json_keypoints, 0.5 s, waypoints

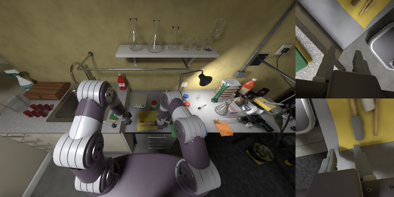R 436 -106 836, 9 0 -100, 100 1 9, 35. L 413 156 994, 26 -3 -97, -79 -58 -20, 36. Base. Head 0 48. Camera 22 0 1698, 67 0 -74, 0 -100 0
{"right": {"points": [425.8, -106.8, 955.6, 408.8, -106.7, 833.7, 463.4, -106.2, 838.4]}, "left": {"points": [382.5, 158.8, 1109.5, 391.3, 139.6, 988.1, 435.5, 172.0, 999.1]}, "base": [0.0, 0.0, 0.000], "head": [-0.002, 0.838]}

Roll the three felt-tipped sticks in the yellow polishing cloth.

{"right": {"points": [426.0, -106.9, 955.3, 409.0, -106.8, 833.4, 463.6, -106.2, 838.0]}, "left": {"points": [415.3, 97.9, 986.9, 398.6, 95.3, 864.9, 454.1, 98.1, 870.0]}}
